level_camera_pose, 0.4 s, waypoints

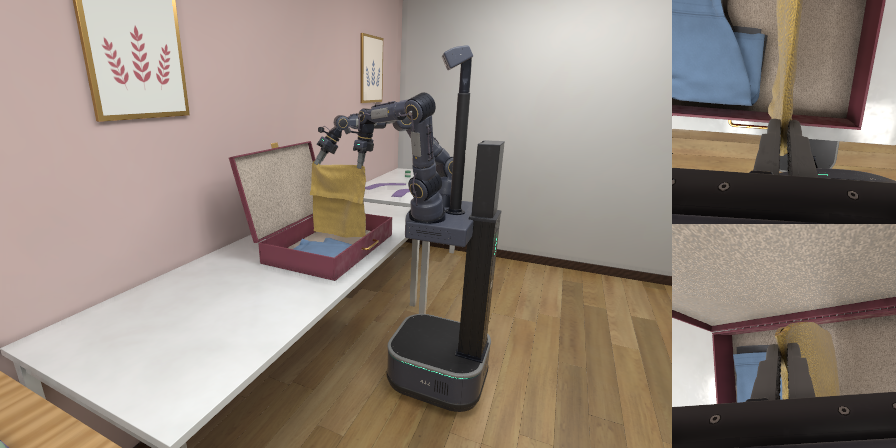R -95 324 1973, -54 84 -9, 45 37 81, 6. L 106 322 1855, -15 99 8, 49 0 87, 6. Base. Camera 1501, -1 31 95, 100 2 0
R476581743446584491545537581006 L527581714485599508549500587006 B500500500

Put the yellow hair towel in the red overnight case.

R487610764457589484545537581008 L538610734487599507549500587005
